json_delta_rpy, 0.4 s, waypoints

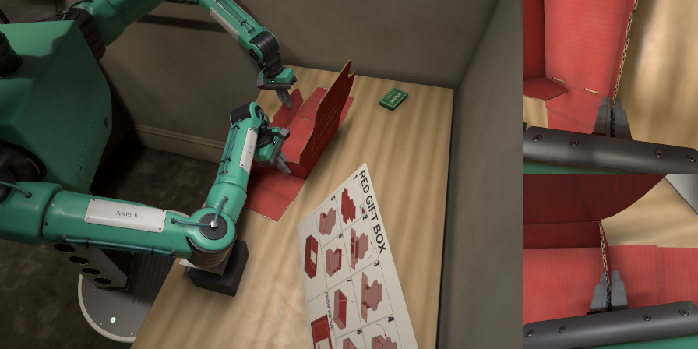R 598 86 35, 48 -18 -86, -33 -94 1, 3. L 602 338 60, 30 -16 -94, -83 44 -34, 3. Base. Camera 618 -581 905, -9 59 -80, 100 3 -8

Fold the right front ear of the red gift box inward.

{"right": {"position": {"x": -0.5, "y": 1.2, "z": -0.7}, "rotation": {"roll": 0.0, "pitch": 0.3, "yaw": 0.4}, "grip": 0.04}, "left": {"position": {"x": -4.2, "y": -15.1, "z": 0.1}, "rotation": {"roll": 11.3, "pitch": 19.8, "yaw": 7.3}, "grip": 0.00}, "base": {"forward": -0.1, "left": 0.1, "turn_left": 0.0}}
